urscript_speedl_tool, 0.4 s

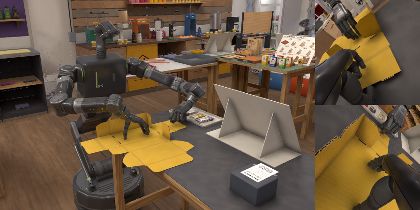R -125 628 1369, 3 100 0, 85 -3 53, 96, tips 15 -11 122, 21 104 125, 4 105 125, -13 105 122, -28 103 103. L 103 635 1521, -13 99 -9, 80 16 58, 28, tips 16 -17 107, 16 -77 107, 6 -44 75, -10 -40 66, -22 -39 60. Base. Camera 643, -1 32 95, 100 2 0

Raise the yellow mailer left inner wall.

speedl(in_tool([0.000, 0.000, 0.000, 0.00, 0.00, 0.00]), a=5) # right
rq_move(27) # right
set_thumb([0.000, 0.000, 0.000]) # right
set_index([0.000, 0.000, 0.000]) # right
set_middle([0.000, 0.000, 0.000]) # right
set_ring([0.000, 0.000, 0.000]) # right
set_little([0.000, 0.000, 0.000]) # right
speedl(in_tool([0.001, -0.004, 0.027, -0.09, -0.01, 0.00]), a=5) # left
rq_move(181) # left
set_thumb([0.000, 0.000, 0.000]) # left
set_index([0.000, 0.000, 0.000]) # left
set_middle([0.000, 0.000, 0.000]) # left
set_ring([0.000, 0.000, 0.000]) # left
set_little([0.000, 0.000, 0.000]) # left
set_base([0.000, 0.000, 0.000])
